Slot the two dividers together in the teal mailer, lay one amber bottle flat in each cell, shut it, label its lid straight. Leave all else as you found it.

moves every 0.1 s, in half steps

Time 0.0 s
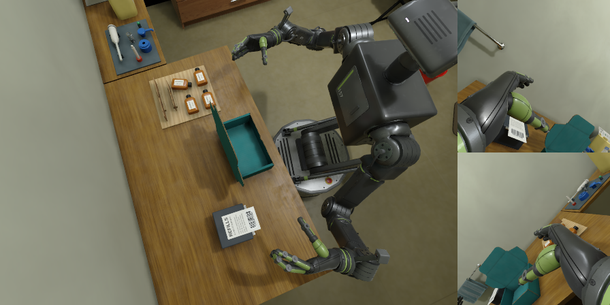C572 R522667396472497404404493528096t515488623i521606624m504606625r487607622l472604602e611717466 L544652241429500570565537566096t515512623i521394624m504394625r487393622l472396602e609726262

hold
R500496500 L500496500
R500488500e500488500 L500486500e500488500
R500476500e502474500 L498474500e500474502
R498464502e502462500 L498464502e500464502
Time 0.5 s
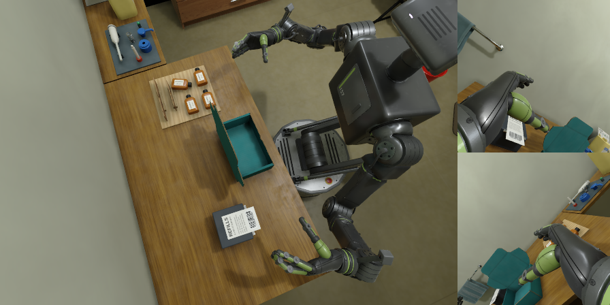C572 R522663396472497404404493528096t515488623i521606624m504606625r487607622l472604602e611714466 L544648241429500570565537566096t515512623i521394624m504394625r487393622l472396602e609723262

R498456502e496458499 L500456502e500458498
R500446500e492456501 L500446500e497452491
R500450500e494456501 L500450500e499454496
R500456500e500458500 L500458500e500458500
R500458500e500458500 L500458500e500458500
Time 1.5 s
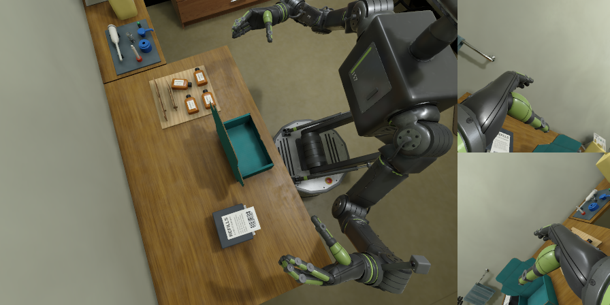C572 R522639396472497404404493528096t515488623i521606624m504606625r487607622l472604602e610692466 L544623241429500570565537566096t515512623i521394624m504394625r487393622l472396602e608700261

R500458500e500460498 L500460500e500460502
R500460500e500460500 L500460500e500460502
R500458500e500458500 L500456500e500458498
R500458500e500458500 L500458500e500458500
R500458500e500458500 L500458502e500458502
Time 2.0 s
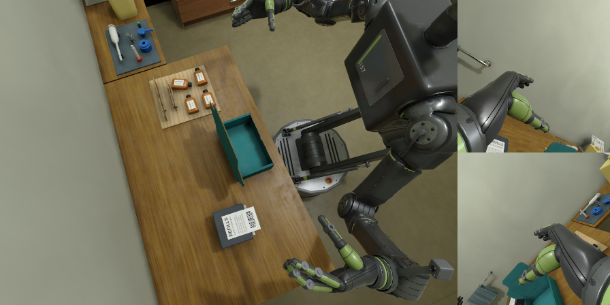C572 R522628396472497404404493528096t515488623i521606624m504606625r487607622l472604602e610680466 L544613241429500570565537566096t515512623i521394624m504394625r487393622l472396602e608688261

R500464500e506460499 L500462500e501462504
R500474502e511464498 L500472500e503468509
R502486502e508480499 L502486500e503484507
hold
hold
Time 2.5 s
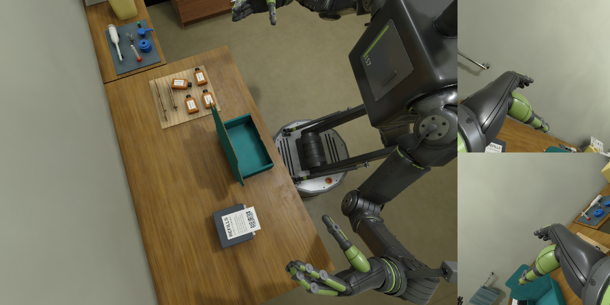C572 R522624396472497404404493528096t515488623i521606624m504606625r487607622l472604602e612673466 L544608241429500570565537566096t515512623i521394624m504394625r487393622l472396602e609682262

hold
R500496500
hold
B504498506
B513494521
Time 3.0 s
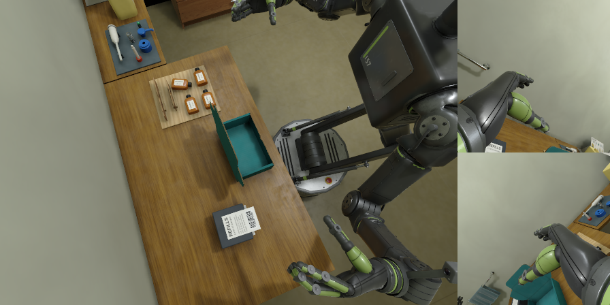C572 R521623395473497404404493527096t515488623i521606624m504606625r487607622l472604602e610673466 L546608240428500569564537567096t515512623i521394624m504394625r487393622l472396602e609682262

B524489539
L489500504 B532485551
B534484553
B529486546
B519491531
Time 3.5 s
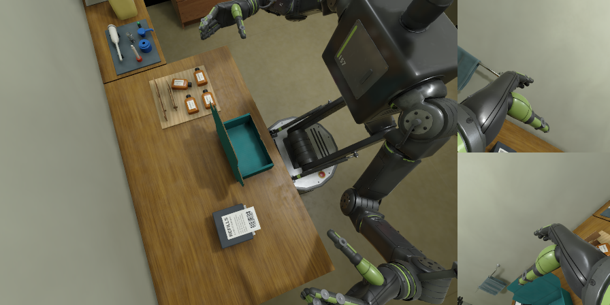C572 R499624381489496401401494511096t515488623i521606624m504606625r487607622l472604602e576673465 L548608233418501557553537576096t515512623i521394624m504394625r487393622l472396602e609682264

hold
hold
hold
hold
hold
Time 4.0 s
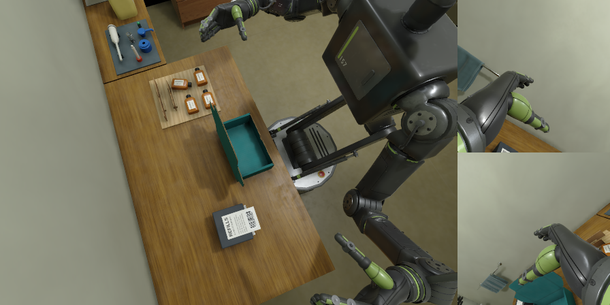C572 R499623379491497400401493509096t515488623i521606624m504606625r487607622l472604602e572673465 L551608231417500555551537578096t515512623i521394624m504394625r487393622l472396602e610682264

hold
hold
hold
hold
hold
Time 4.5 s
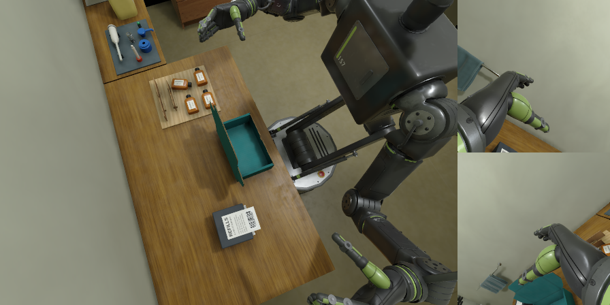C572 R498623379491497400401493509096t515488623i521606624m504606625r487607622l472604602e572673465 L550608231417500555551537578096t515512623i521394624m504394625r487393622l472396602e609682264

Rr500497501
Ri501500500m501500500r500476499l501488505
Ri502500500m502500500r501442481l504457504
Rr502439455l507437481
Ri502500500r503460449l506449455
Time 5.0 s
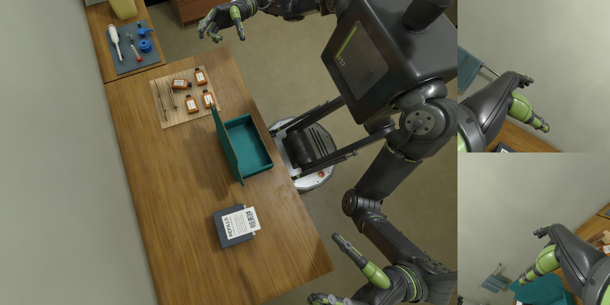C572 R498623379491497400401493509096t515488623i523605624m506606625r489544593l477550598e572673465 L550608231417500555551537578096t515512623i521394624m504394625r487393622l472396602e609682264

Rl503476457
hold
Rl500500494
Rr500500496l500500496
Lr500504501
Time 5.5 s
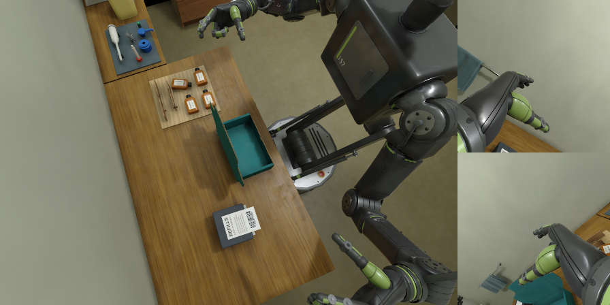C572 R498623379491497400401493509096t515488623i524605624m506606625r490540568l478538561e572673465 L550608231417500555551537578096t515512623i521394624m504394625r487393622l472396602e609682264

Rr500500498 Li501500500m501500500r500524499l501512505
Rr500500499 Li502500500m502500500r501558481l505543504
Lr502561455l507563481
Li502500500r503540449l506551455
Ll502524457
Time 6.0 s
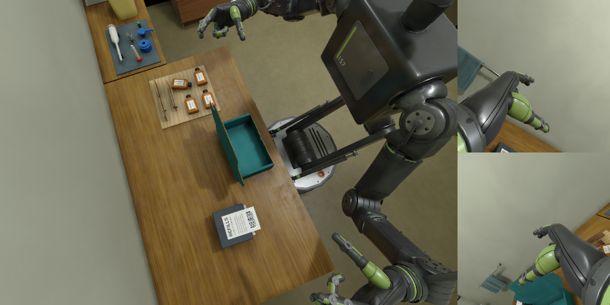C572 R498623379491497400401493509096t515488623i524605624m506606625r490540566l478539560e572673465 L550608231417500555551537578096t515512623i523395624m506394625r490460576l479462576e609682264

Lr501501487
Ll501500494
R500500502496498497500t500508501i500489501m500492500 Lr500500496l501500496
R494502501489496492500t500512501i500485501m500488500
R490506500480492485500t500513501i500486500m500488500 Lr500500498l500500498
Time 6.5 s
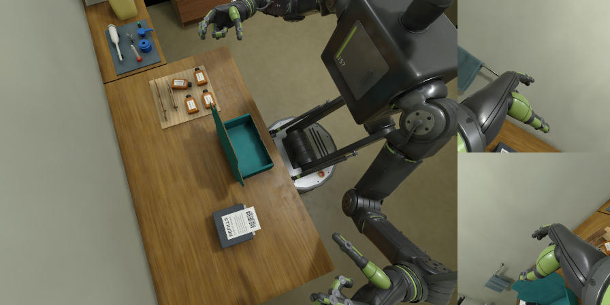C572 R497624379493491401400498507083t515497624i524593626m506597625r490540566l478539560e572674465 L550608231417500555551537578096t515512623i524395624m506394625r490460567l479461560e609682264

R484508499468486475500t500512500i500489500m500488500 Lr500500499l500500499
R480510501459480467500t500513500i500488500m500488500
R475514502449476462500t500513500i500487500m500488500
R471516501442474456500t500513500i500488500m501488500e500540451
R470518499437474451500t500511500i500488500m501488500e501552429
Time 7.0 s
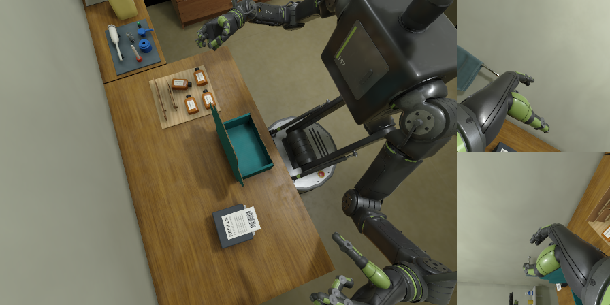C572 R491626379502449414407530480047t515515624i524575625m506580625r490540566l478539560e572678459 L550608231417500555551537578096t515512623i524395624m506394625r490460566l479461560e609682264

R470518499436474447500t500510500i500495500m500488500e502548427
R467520501438476445500t500508500i500495500m500495500
R467522501438476445500t500502500m500495500
R465522503438478444500i500499500m500499500
R463522504440480442500t501508498i499495499m500494498r500501499l501501499
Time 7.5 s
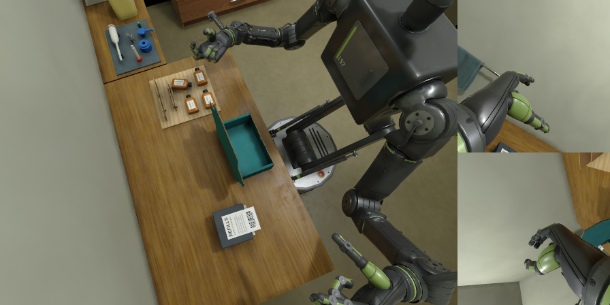C572 R481631380479414454439548438032t515522624i524569625m506570625r490540566l478539560e573688442 L550608231417500555551537578096t515512623i524395624m506394625r490460566l479461560e609682264

R463524504442480442500t500501500i500499500m500499500r500501500
R463526504443482440500t500509498i499495499m500496499r500500499l501500498
R463530504441486438500t499498501i500502500m500501501r500500501l500499500
R463532506441488438500l500500501
R461532504443488436500t500496501l500500501
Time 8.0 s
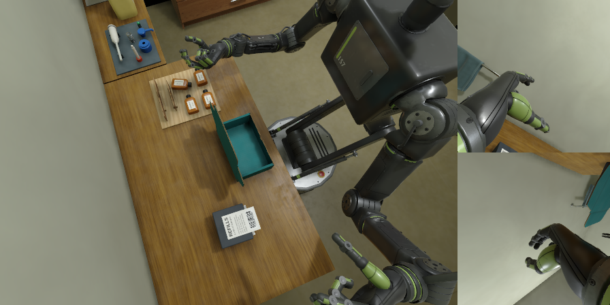C572 R468640382433426494474530408027t515526624i523568625m506568625r490540566l479539560e573689439 L550608231417500555551537578096t515512623i524395624m506394625r490460566l479461560e609682264

R461530504445488437500m500501500
R463532506443492436500
R463536506444494434500
R463536504446498433500
R463538504446500433500e452466521
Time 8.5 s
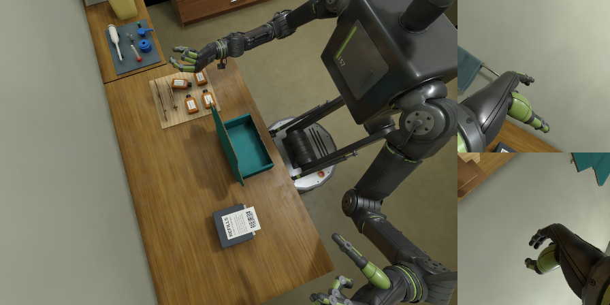C572 R457652384403482515486491401029t515525624i523568625m506569625r490540566l479539560e561681450 L550608231417500555551537578096t515512623i524395624m506394625r490460566l479461560e609682264

R465540504448502433500e456472509
R465540504448504431500e453470505
R467540507448508431500e451472500
R469538505448510431500
R471540505448514431500
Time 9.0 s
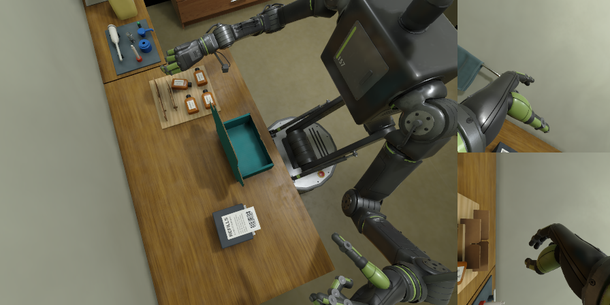C572 R448665385412545515467464413029t515525624i523568625m506569625r490540566l479539560e549673450 L550608231417500555551537578096t515512623i524395624m506394625r490460566l479461560e609682264

R477532504457514440500
R489518502475508466500
hold
hold
hold
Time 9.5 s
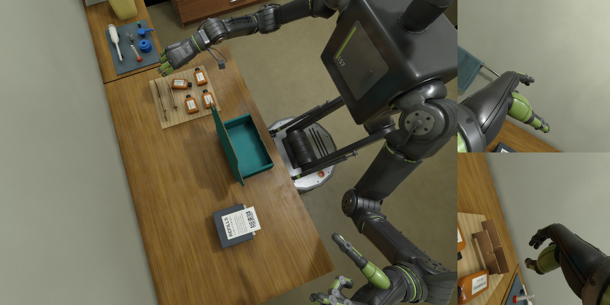C572 R446670385430571509450459424029t515525624i523568625m506569625r490540566l479539560e544671447 L550608231417500555551537578096t515512623i524395624m506394625r490460566l479461560e609682264

hold
hold
R500498502
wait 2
R491512505482508473500
R481528507464516448500
R477530506461520441500
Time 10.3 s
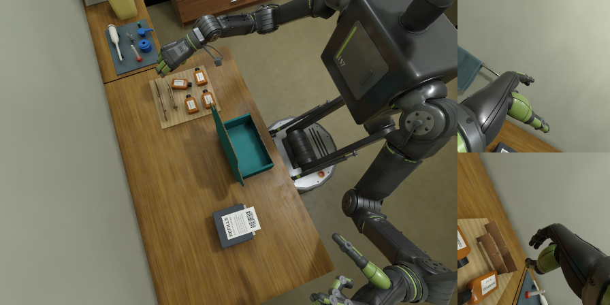C572 R444674385445583503438461432029t515525624i523568625m506569625r490540566l479539560e540670444 L550608231417500555551537578096t515512623i524395624m506394625r490460566l479461560e609682264

R481528505464520446500
R483522505467520450500
R485520506471518453500
R487518506473518455500
R487520504472520457500
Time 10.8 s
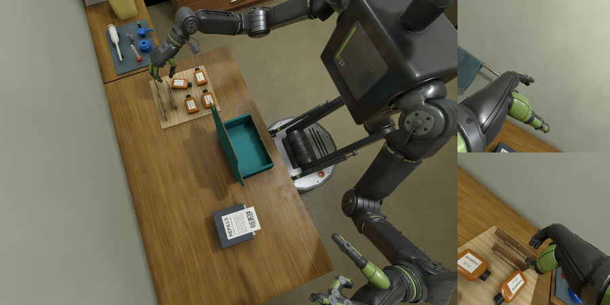C572 R441682385489598482413481455029t515525624i523568625m506569625r490540566l479539560e531665435 L550608231417500555551537578096t515512623i524395624m506394625r490460566l479461560e609682264

R487520506474520459500
R489522504477516464500
R495534505486510475500
R499540504494504489500
R502528502498502498500
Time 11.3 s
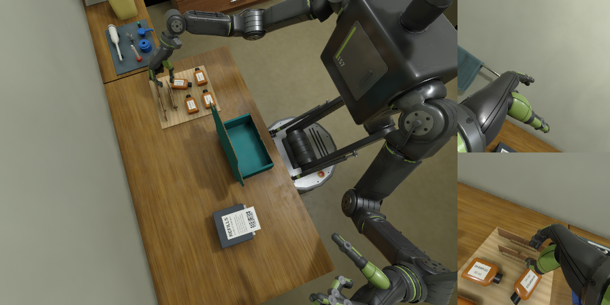C572 R439690385513593466406501467029t515525624i523568625m506569625r490540566l479539560e527662430 L550608231417500555551537578096t515512623i524395624m506394625r490460566l479461560e609682264

hold
hold
R502498502
R502502502t500505500i500496500m500495500
R502516500
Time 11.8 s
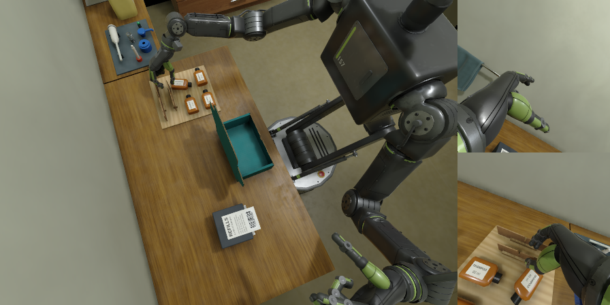C572 R439692386512593466405500468027t515525624i523568625m506568625r490540566l479539560e527663429 L550608231417500555551537578096t515512623i524395624m506394625r490460566l479461560e609682264

R504532499t500505500m500495500
R506538499t500504500i500496500m500495500
R506532499t500504500m500495500
R502518500t500504500i500496500m500495500
R502504500t500504500i500496500m500495500
